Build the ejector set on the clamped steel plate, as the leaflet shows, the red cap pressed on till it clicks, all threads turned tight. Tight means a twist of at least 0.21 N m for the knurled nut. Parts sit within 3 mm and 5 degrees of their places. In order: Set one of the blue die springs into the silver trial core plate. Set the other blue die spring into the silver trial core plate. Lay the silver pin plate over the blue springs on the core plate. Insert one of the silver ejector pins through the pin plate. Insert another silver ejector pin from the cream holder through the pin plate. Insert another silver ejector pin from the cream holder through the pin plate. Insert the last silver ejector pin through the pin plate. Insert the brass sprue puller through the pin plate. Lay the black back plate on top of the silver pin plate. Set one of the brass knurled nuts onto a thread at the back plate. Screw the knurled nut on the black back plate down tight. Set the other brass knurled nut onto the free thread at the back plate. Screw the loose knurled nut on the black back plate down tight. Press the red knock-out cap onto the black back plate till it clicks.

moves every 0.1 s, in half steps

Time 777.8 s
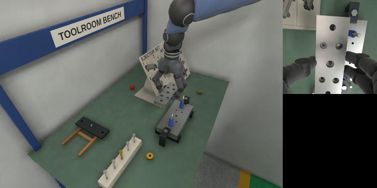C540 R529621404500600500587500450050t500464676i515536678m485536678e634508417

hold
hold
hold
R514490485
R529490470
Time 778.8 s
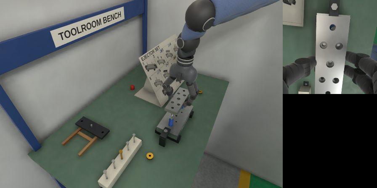C540 R541623393499600501587501450050t500464676i515536678m485536678e642508418

R503510495e499510504
R501508496e499512506
R501506496e499512506
R501500496e500506502
Re502504500
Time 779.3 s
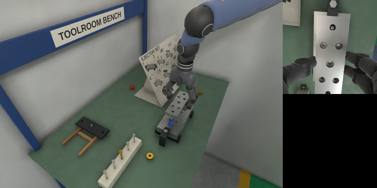C540 R541627393500600501587501450050t500464676i515536678m485536678e641510419

hold
hold
R500502498
R501514496
R501520496
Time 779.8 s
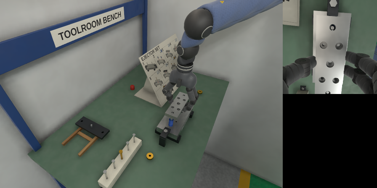C540 R541629393500600501587501450050t500464676i515536678m485536678e641512420

R501518496
R501516496e495512505
R501510496e495508503
R501500496e500506502
Re502504500
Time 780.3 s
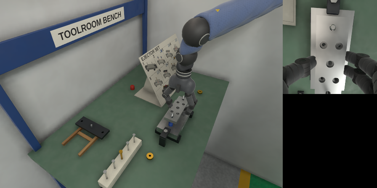C540 R541636393500600501587501450050t500464676i515536678m485536678e639514421

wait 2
R501496496t500524492i500481495m500480495
Rt500508498i500493499m500493499
Rt500499500i500501500m500501500
R500492498t500498500i500502500m500502500
R500474498t500498500i500503500m500503500
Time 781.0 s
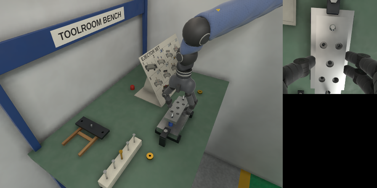C540 R541635393500600501587501450055t500461676i515538678m485538678e640514421

R498454498t500497500i500504500m500504500
R490430490502502500500t500496500i500504500m500504500e507468487
R478418481505504505500e500458480
R455428463513506515500i500501500e494462482
R436450449519510525500e481474485
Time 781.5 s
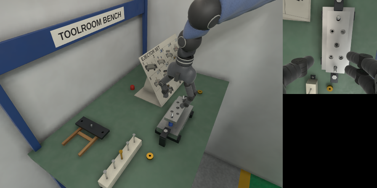C540 R533617388491599508584512447062t500457676i515542678m485542678e640505417

R425476440519512533500e468486489
R422496438515512534500e457496492
R420508437503512521500
R415514438491514504500
R413518440483514486500e384508476
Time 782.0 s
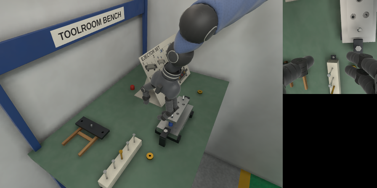C540 R510618372478596514574526438063t500457676i515542678m485542678e621502412

R414522442477512472500e369510465
R418530445478510471500e367520460
R429536451483510474500e380528461
R454536465491506484500
R478532479497504495500
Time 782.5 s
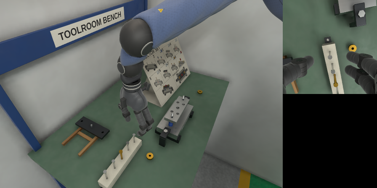C540 R493627359501600500571500429063t500457676i515542678m485542678e588506401

R494518490
hold
hold
hold
hold
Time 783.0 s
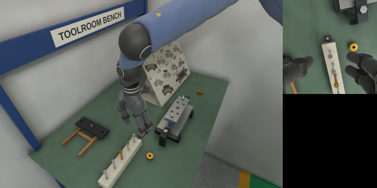C540 R492629359500600500570500429063t500457676i515542678m485542678e586508401

R500502498t500508500i500492500m500492500
R502508498t500512500i500488500m500488500
R504512499t500512500i500488500m500488500
R502514498t500512500i500488500m500488500
R502516498t500501500i500499500m500498500
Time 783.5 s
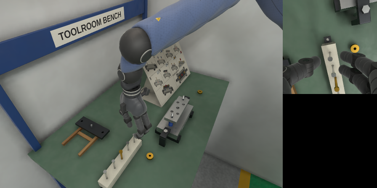C540 R492632359500600500570500429033t500472676i515527678m485528678e586510402

R502518498t500504499i500497499m500496499
R502518498t500501500i500499500m500499500
R502516498t500504499i500496499m500496499
R502514498t500506499i500495499m500495499
R501512496t500500501i500500501m500501500
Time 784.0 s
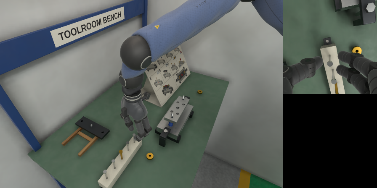C540 R493638359500600500570500429025t500476675i515524677m485524677e585513403

R501510496t500501500i500499500m500499500
R500508498t500500501i500499501m500499501
R500506498t500501500i500499500m500499500e498504502
R500506498t500505499i500497499m500497499e496502499
Rt500501500i500499500m500499500
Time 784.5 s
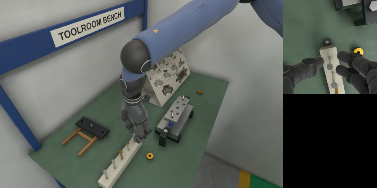C540 R493641360500600500570500429022t500478676i515523677m485523677e584514403

Rt500503499i500497499m500497499
Rt500498501i500500501m500500501
hold
Rt500503501m500497501
Rt500507499m500493498
Rt500508498m500493498
Rt500508498m500493498
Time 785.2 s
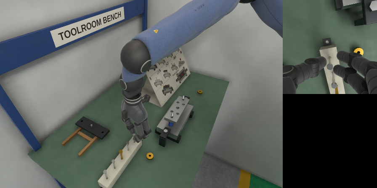C540 R493640359500600500570500429014t500483676i515523678m485517677e584514403

Rt500507498m500493497
Rt500507498m500493497
Rt500507498m500493497
hold
hold
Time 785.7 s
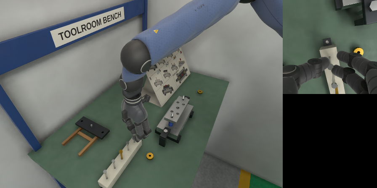C540 R493640360500600500570500429008t500489675i515523678m485514676e584514403

Rt500505499
hold
hold
hold
R501480496
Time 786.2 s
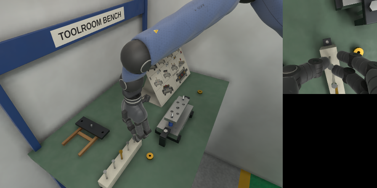C540 R493640359500600500570500429007t500489675i515523678m485514676e584514403

R501462496
R501452496
R502450498
R505444507
R511438517
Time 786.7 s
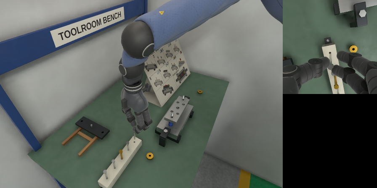C540 R494626361500600500570500429008t500489676i515523678m485514676e588508402

R523434534e544466504
R533434552e557466509
R541438564e564474514
R543446567e564480516
R541452566500498498500e560484515
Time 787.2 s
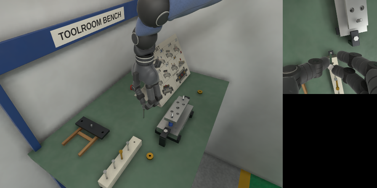C540 R503612375499600500570500429008t500489676i515523678m485514676e605499405

R538458560e553490512
R531478546e539498511
R522496529e523504509
R510502512
R502500500
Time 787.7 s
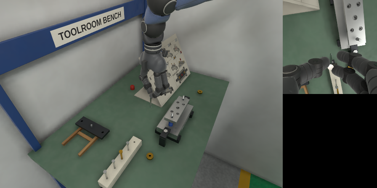C540 R510607387500600500571500430008t500489676i515523678m485514676e615498408

hold
hold
R518496504
R539496511
R562496518502500500500
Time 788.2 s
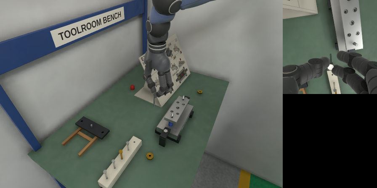C540 R516607389500600500571500430008t500489676i515523678m485514676e619498409

R577496523e572488510
R587496525502500498500e578474499
R589496524502500498500e581486504
R589498524502500498500e583506512
R585500525503500497500e579514515
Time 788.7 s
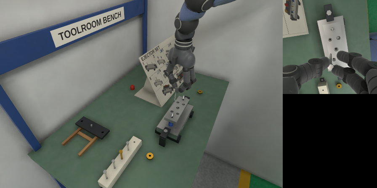C540 R540607397500600502571501430008t500489676i515523678m485514676e642495411

R569510521e562520514
R550518515502500498500e544520512
R527522506
R511520498
R503520497
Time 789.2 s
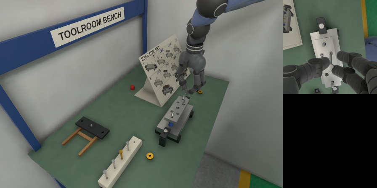C540 R549613400501600504571502430007t500489676i515523678m485514676e652500414

R500518498
R500510498
hold
R501496496
hold
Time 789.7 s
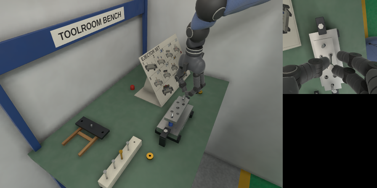C540 R550615400501600504571502429007t500489676i515523678m485514676e652501415

hold
hold
R501500496
R501504496
R501506496
R498506498
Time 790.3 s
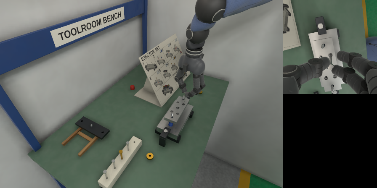C540 R550617400501600504571502429007t500489676i515523678m485514676e651502415

R498504498
R501500496
hold
hold
R500512498
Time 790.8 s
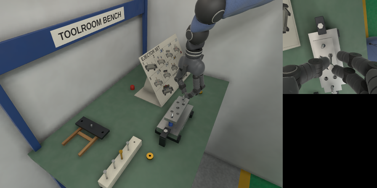C540 R549618400501600504571502430007t500489676i515523678m485514676e651502416

R500530498
R500538498e492518510
R500536498
R501528494
R501518494
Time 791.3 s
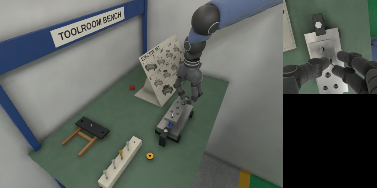C540 R549628400501600503571501430008t500489676i515523678m485514676e649506418

R501512496
R500512498
R500508498
hold
R501496496
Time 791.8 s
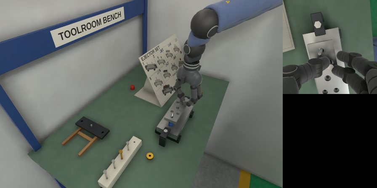C540 R550630401501600503571501429008t500489676i515523678m485514676e648508419

hold
hold
hold
Rt500502499m500496499
Rt500500499m500499500
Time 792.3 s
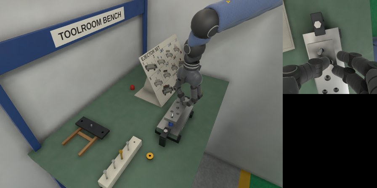C540 R550630400501600504571502430008t500488676i515523678m485515676e648508419

Rt500498500i500502500m500501500
R500492498t500497500i500503500m500503500
R500474498t500497500i500505500m500504500
R495454493t500491500m500506500e506480489
R474446472505500505500t500492501i500500499m500504501e489470483
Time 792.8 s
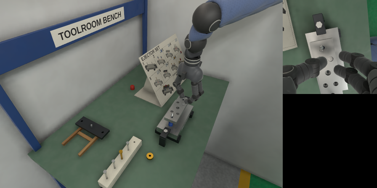C540 R548624400500600504571503429020t500481676i515527678m485520676e649506417

R447448451510500510500t500493501i500496500e471470483
R430466437518500522500m500501501e466478486
R423482430523500534500m500501501e466486488
R424492428524500538500e464492494
R424496428520498539500i500499500e452498494
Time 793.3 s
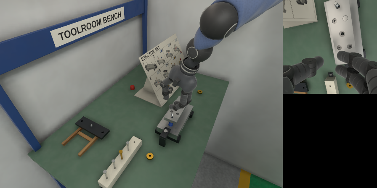C540 R530617385478595521567530432024t500477677i515523678m485522678e638498412

R420498427508498528500e440500493
R417498429497498514500e428500490
R415500430486498497500e414500481
R415502432478498479500e399500474
R412504433475498466500e377504463
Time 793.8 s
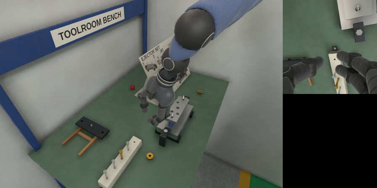C540 R505618364477596513567526431024t500476677i515523678m485522678e613495406

R414512434476498462500e363512453
R420526437481500467500e367524452
R432536444487500477500e384534458
R457542462492500488500e423536477
R480538481
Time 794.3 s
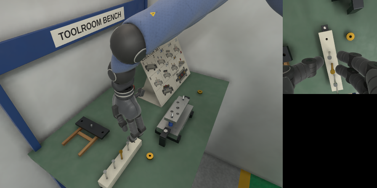C540 R487627350501600500571499429024t500476677i515523678m485522678e581501393

R497522493
hold
hold
R499498496
hold
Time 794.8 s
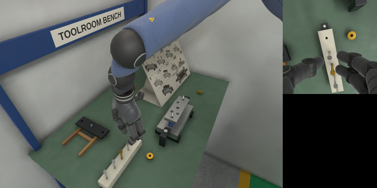C540 R487629349500600500571500429024t500476677i515523678m485522678e579503393

hold
R500512498
R500528498
R500538498
R500540498
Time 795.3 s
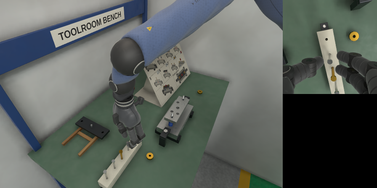C540 R487636350500600500571500429024t500476677i515523678m485522678e577506395

R500532498
R501522496
hold
R501500496
hold
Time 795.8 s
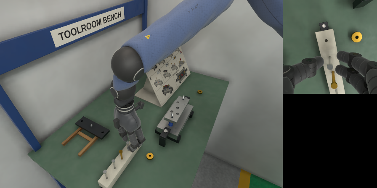C540 R487641350500600500571500429024t500476677i515523678m485522678e576510396

hold
Rt500503501m500497501
Rt500507499m500493498
Rt500508498m500493498
Rt500509498m500493498
Rt500508498m500493497
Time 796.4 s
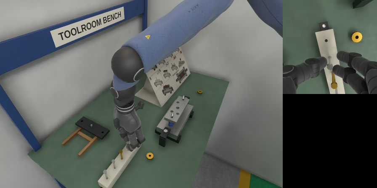C540 R487641350500600500571500429012t500485675i515523678m485515677e576510396

Rt500507498m500493497
Rt500507498m500493497
Rt500507498
Rm500493497
hold
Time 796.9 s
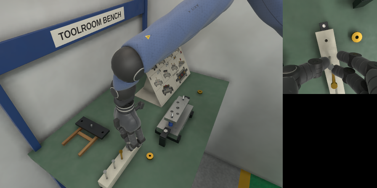C540 R487641350500600500571500429007t500489675i515523678m485514676e576510396

hold
R500478498e502486492
R500458498
R501448496
R502446498
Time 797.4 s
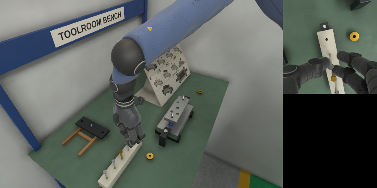C540 R487634350500600500571500429007t500489675i515523678m485514676e578505394

R509440514
R521438533
R535440555e556470514
R544446569e567472521
R548452578e571480524
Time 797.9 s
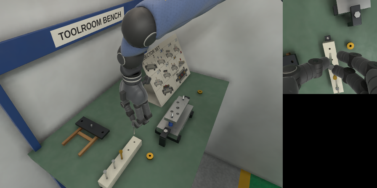C540 R494618362499600500571500429007t500489675i515523678m485515676e593496398

R550458581e571486524
R550462581e569490523
R550460581e567490521
R552462581e564492518
R552464581e562494516
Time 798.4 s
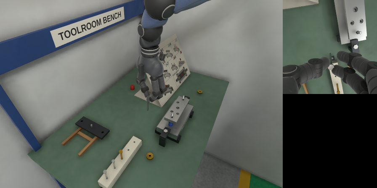C540 R508607385499600499571500429007t500489675i515523678m485515676e614492404

R550474581e556498514
R547484576e548504515
R533504554
R520518529
R508516510
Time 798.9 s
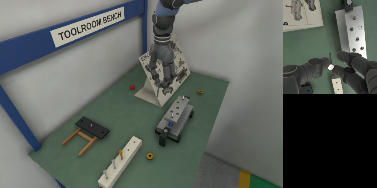C540 R519606403500600499571500429007t500489675i515523678m485515676e626494408

hold
hold
hold
hold
hold
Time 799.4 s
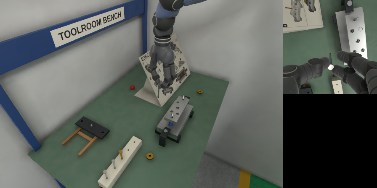C540 R519607403500600500571500429007t500489675i515523678m485515676e626494408

R521498498
R546496498500500498500
R572494499
R586498501e575508514
R580506499e569512513
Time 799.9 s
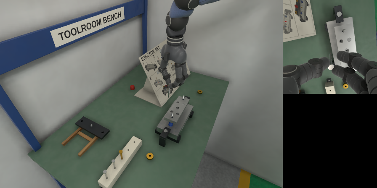C540 R534607404500600500571500429007t500489675i515523678m485515676e640495411

R564516498498500498500e550516513
R537522498
R517524498
R505524497500500498500
R500518498
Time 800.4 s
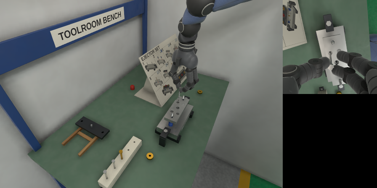C540 R543614404501600500571499429007t500489675i515523678m485515676e647498413

R500510498
R503502497
hold
hold
R499500496
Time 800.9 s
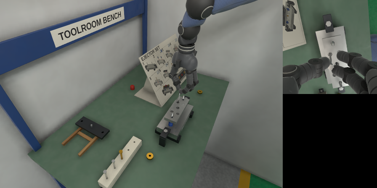C540 R544615404501600500571499429007t500489675i515523678m485515676e647499414

R499504496
R501508496
R501506496
R500502498
hold
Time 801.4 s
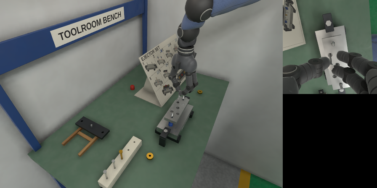C540 R543617404502600500571499429007t500489675i515523678m485515676e646500415

hold
R501496496
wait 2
R500514498
R500530498
R500538498
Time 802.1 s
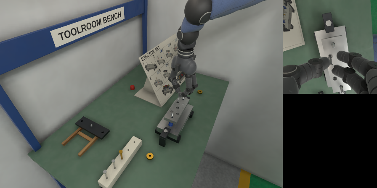C540 R543621404502600500571499429007t500489675i515523678m485515676e645502416

R501536496e492518508
R501528496
R501516496
R501512496
R501512496
